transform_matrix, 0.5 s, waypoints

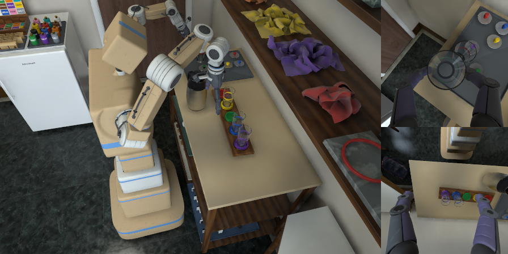R 367 -180 433, 0 0 -100, 0 100 0, 126, tips 0 -74 146, 0 74 147. L 480 648 186, 43 30 -85, 58 -81 1, 59, tips 0 41 146, 0 -34 146. Base. Camera 71 -921 1205, 17 61 -77, 97 -25 2
right matrix: -1.000 0.000 -0.002 0.367 0.000 1.000 -0.002 -0.180 0.002 -0.002 -1.000 0.433; gripper: 0.126; thumb: 0.000 -0.074 0.146; index: 0.000 0.074 0.147
left matrix: 0.688 0.582 0.434 0.480 0.497 -0.813 0.302 0.648 0.529 0.008 -0.849 0.186; gripper: 0.059; thumb: 0.000 0.041 0.146; index: 0.000 -0.034 0.146
base: 0.000 0.000 0.000

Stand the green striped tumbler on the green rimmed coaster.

right matrix: -1.000 0.000 -0.002 0.368 0.000 1.000 -0.001 -0.180 0.002 -0.001 -1.000 0.433
left matrix: 0.790 0.366 0.492 0.496 0.312 -0.931 0.191 0.552 0.528 0.002 -0.850 0.253; gripper: 0.044; thumb: 0.000 0.024 0.143; index: 0.000 -0.008 0.139
base: 0.000 0.000 0.001
